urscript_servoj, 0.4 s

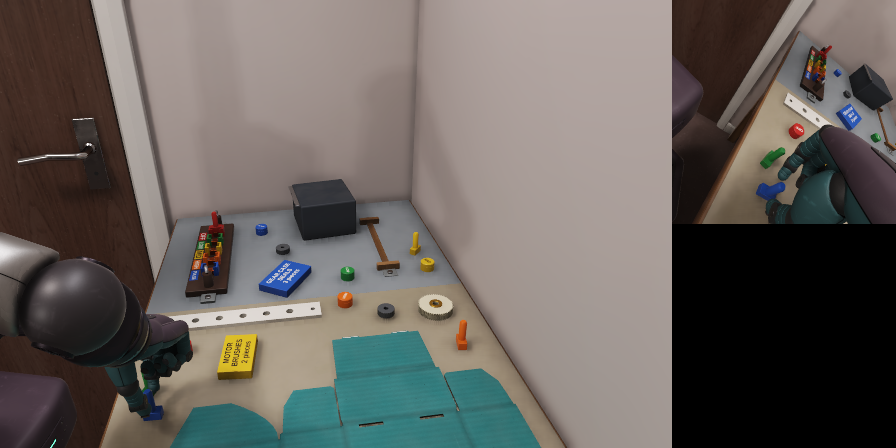R joints 95 14 103 127 27 61 -107, 298 113 38, 0 0 -100, -20 98 0, 11, tips 15 28 124, 15 66 125, 7 43 74, -10 40 66, -21 39 60. Torso joints 530. Base. Camera 605 -289 483, -16 88 -45, 99 17 -3
servoj([1.6542, 0.2433, 1.7988, 2.2144, 0.4676, 1.0644, -1.8676])
rq_move(225)
set_thumb([0.015, 0.028, 0.124])
set_index([0.015, 0.066, 0.125])
set_middle([0.007, 0.043, 0.074])
set_ring([-0.010, 0.040, 0.066])
set_little([-0.021, 0.039, 0.060])
set_torso([0.530])
set_base([0.000, 0.000, 0.0000])

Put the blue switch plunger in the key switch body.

servoj([1.6442, 0.2387, 1.7886, 2.2136, 0.4725, 1.0629, -1.8718])
rq_move(236)
set_thumb([0.015, 0.032, 0.124])
set_index([0.015, 0.061, 0.125])
set_middle([0.007, 0.043, 0.073])
set_little([-0.021, 0.040, 0.060])
